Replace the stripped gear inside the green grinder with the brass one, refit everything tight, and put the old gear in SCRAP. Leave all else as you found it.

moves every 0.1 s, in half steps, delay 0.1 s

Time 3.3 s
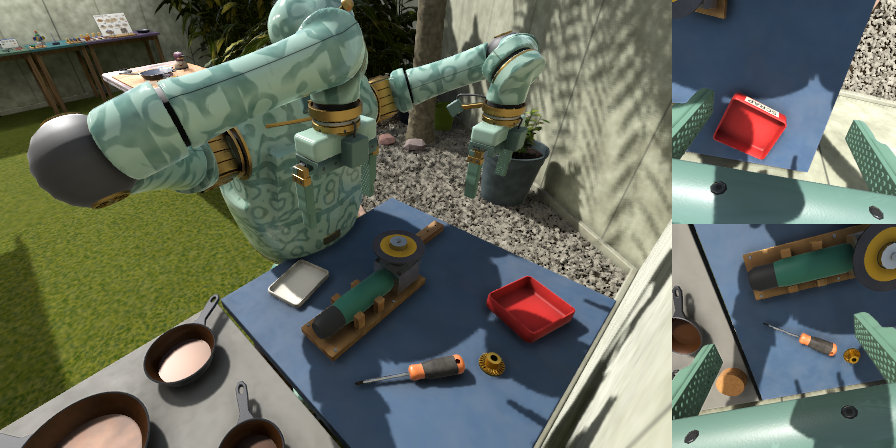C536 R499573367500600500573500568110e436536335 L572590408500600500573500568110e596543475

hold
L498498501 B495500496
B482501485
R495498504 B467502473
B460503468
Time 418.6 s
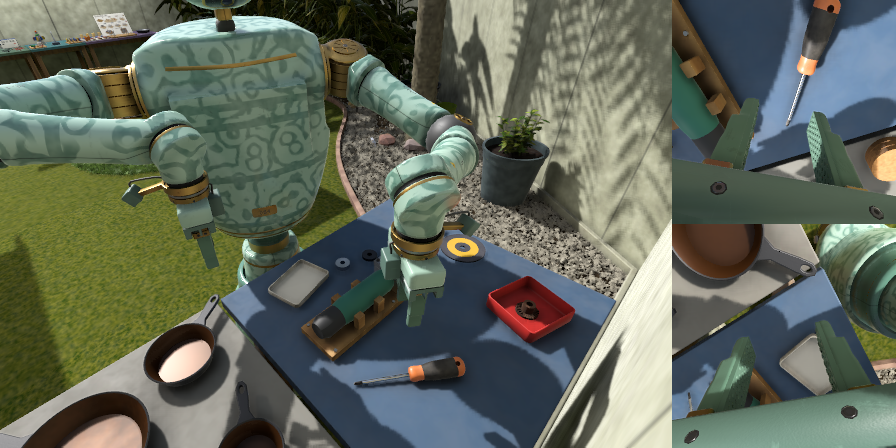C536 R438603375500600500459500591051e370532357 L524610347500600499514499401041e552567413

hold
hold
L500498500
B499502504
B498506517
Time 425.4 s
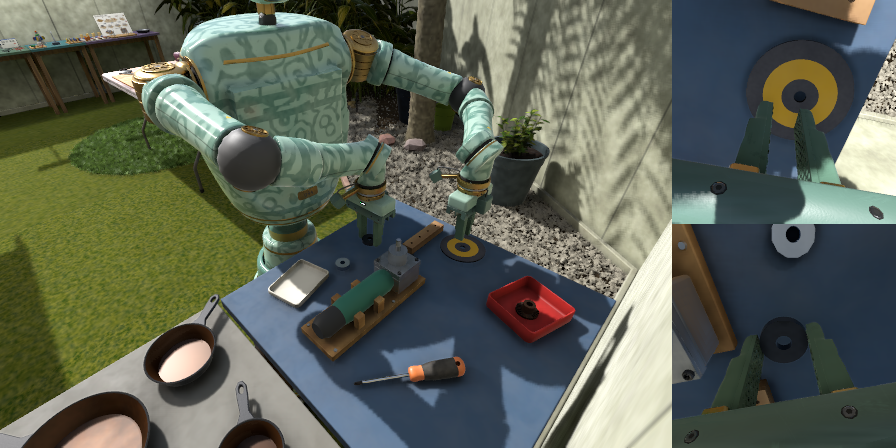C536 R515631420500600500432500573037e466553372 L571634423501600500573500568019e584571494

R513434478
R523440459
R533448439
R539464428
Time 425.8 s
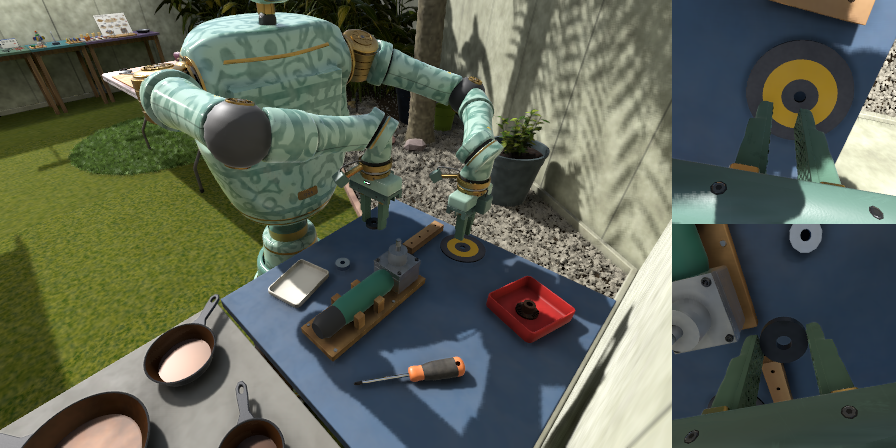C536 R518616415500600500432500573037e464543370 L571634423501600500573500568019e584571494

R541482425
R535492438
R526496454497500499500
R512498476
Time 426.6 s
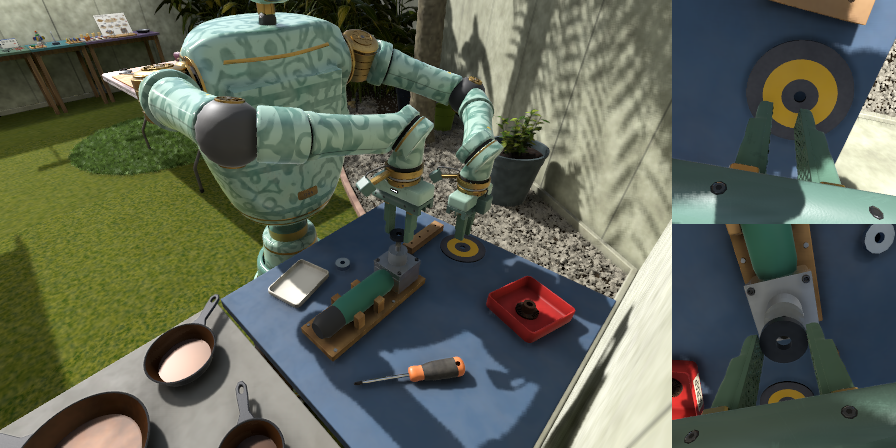C536 R528611396500600500432500573037e462543369 L571634423501600500573500568019e584571494

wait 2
R499498503
hold
R501504502
R500512500
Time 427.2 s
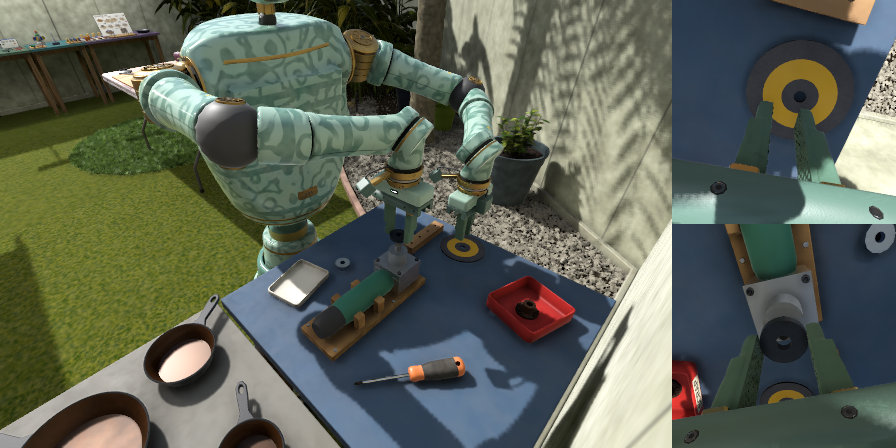C536 R528612397500600500432500573037e462543369 L571634423501600500573500568019e584571494

R498522501
R498528501
R498528501
R499522503
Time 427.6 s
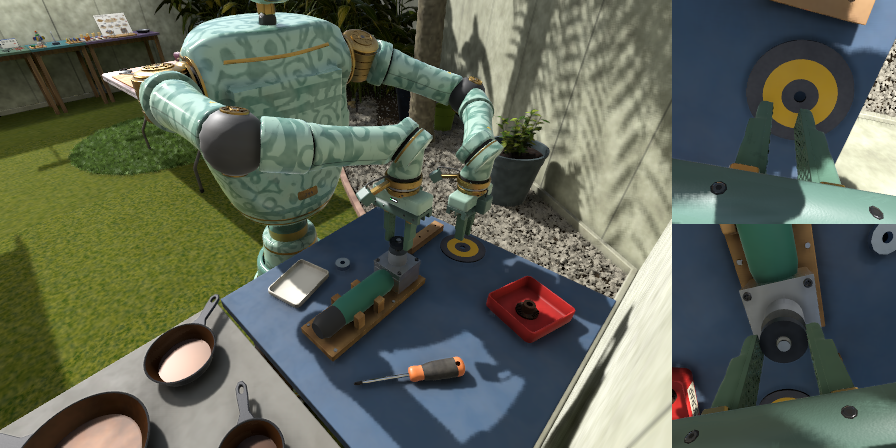C536 R528617396500600500432500573037e463546369 L571634423501600500573500568019e584571494

R501514502
R500508500
hold
hold
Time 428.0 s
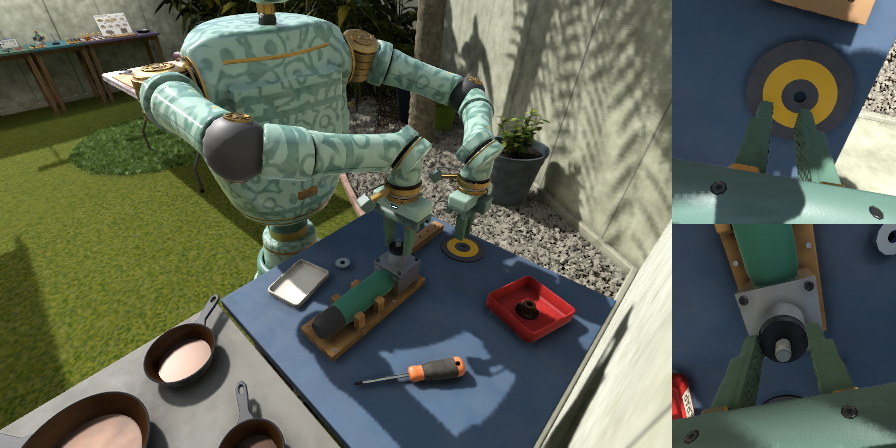C536 R528620397500600500432500573037e463548369 L571634423501600500573500568019e584571494

R498502501500500500514
hold
hold
R500498500
R500488500 L501504502
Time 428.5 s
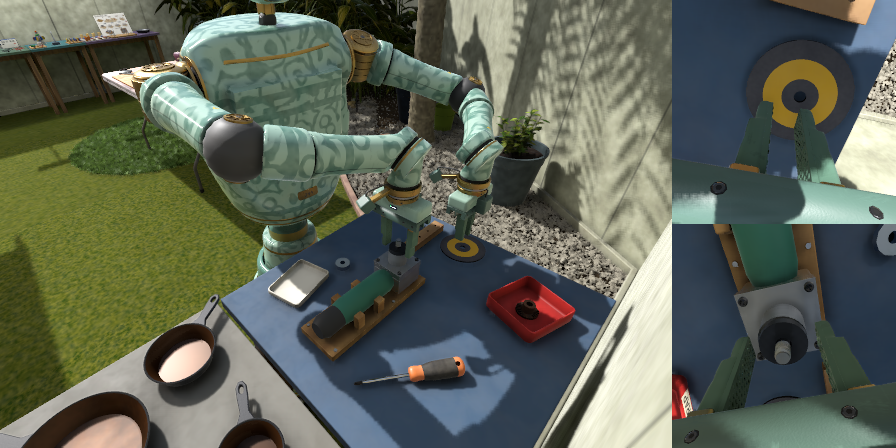C536 R528620397500600500432500573051e463549369 L571634423501600500573500568019e584571494

R500474500 L501512502
R500464500 L499522503
R498462501 L496534501
R492470503500500500497 L498540501
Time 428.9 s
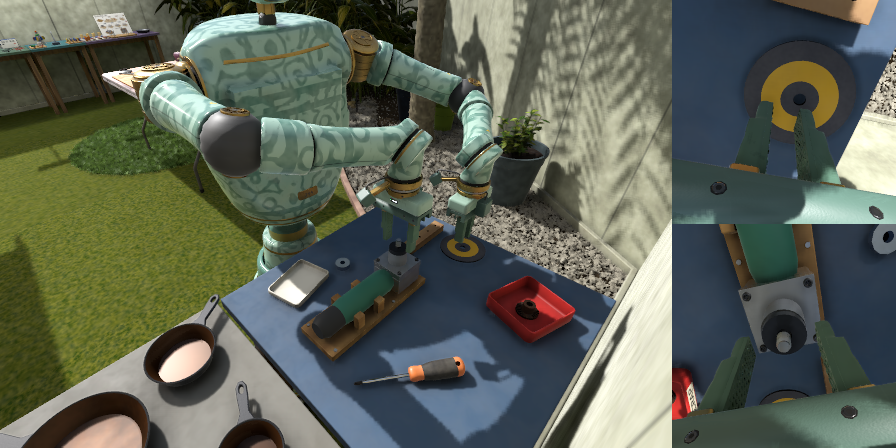C536 R528616397500600500432500573051e463546369 L571637423501600500573500568019e583572494

R482486509 L500540500
R465496520 L498530501
R441498530 L498518501
R425506539 L501506502
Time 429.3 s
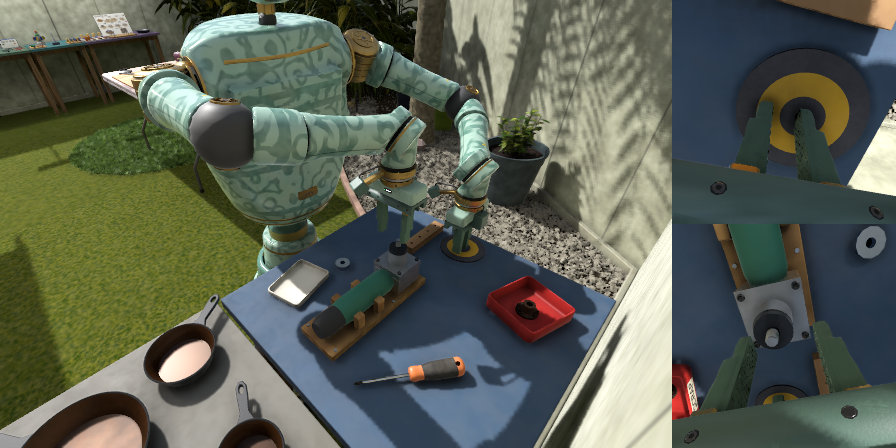C536 R524612399500600500432500573048e460542367 L571646423500600500573500568019e582576493

R415522542e463508475 L504506505
R417540541 L510506509
R424556541 L518506515
R442564534 L522506520
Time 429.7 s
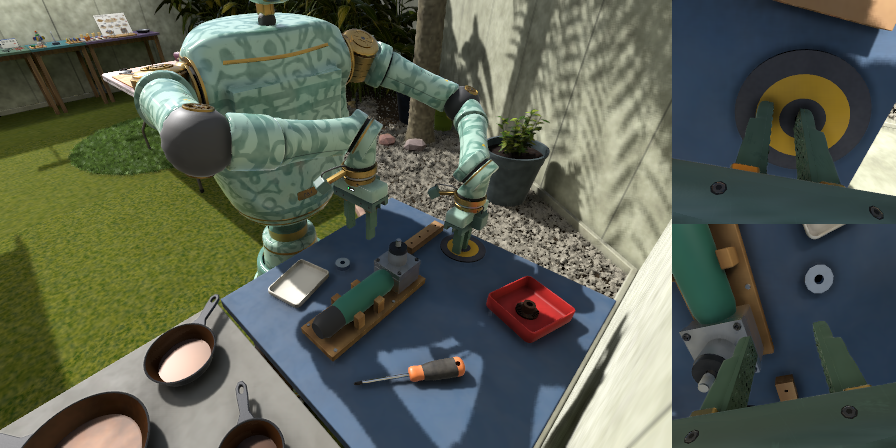C536 R506617407501600499432501573048e453543362 L572646424501600500573500568019e582576494

R463568522 L525506523
R480568510 L525506523
R493564505502500499500 L525506523
R499550503 L523506521
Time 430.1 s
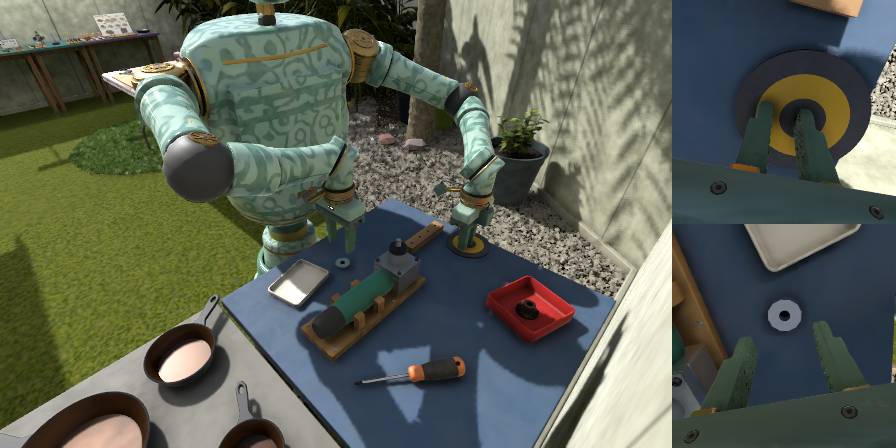C536 R497634412500600500432500573048e451556362 L577646428500600500573500568019e583575499

R500530500 L523506521
R502514499 L520506520
L516506515
R500500500 L512506510
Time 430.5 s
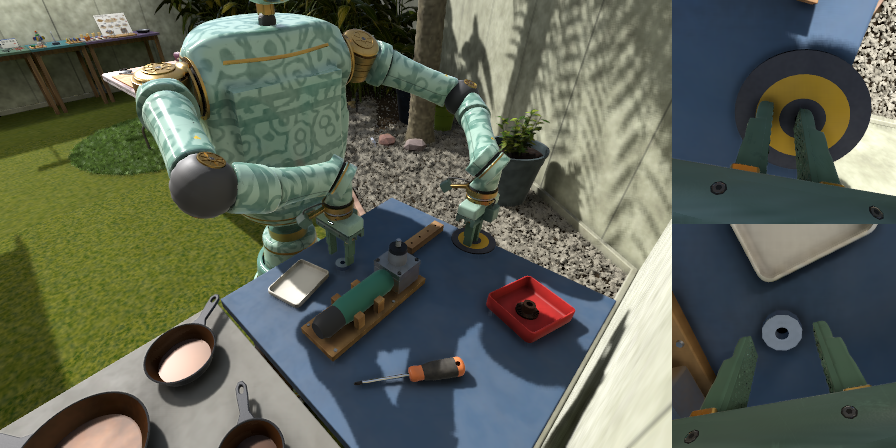C536 R497639412501600500432500573048e451559363 L581646431500600500573500568019e583574502

hold
hold
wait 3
R503500501
R504500500
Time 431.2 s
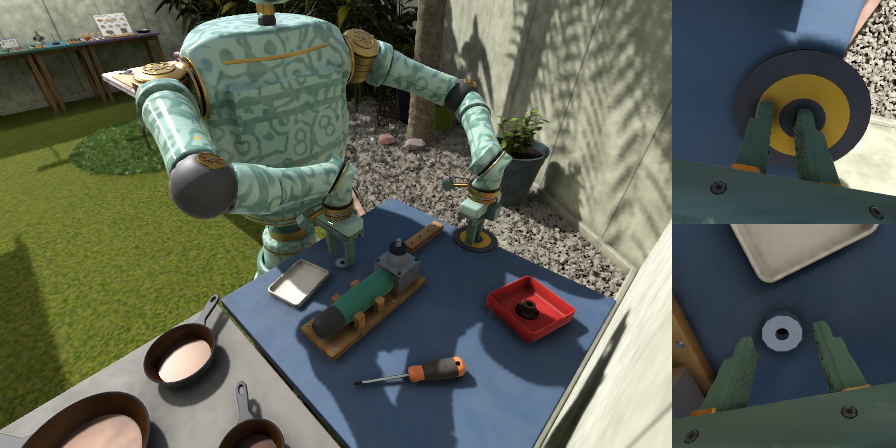C536 R497640412501600500432500573048e451559363 L582646432500600500573500568019e583574502

hold
R500498500
hold
hold
L501496504
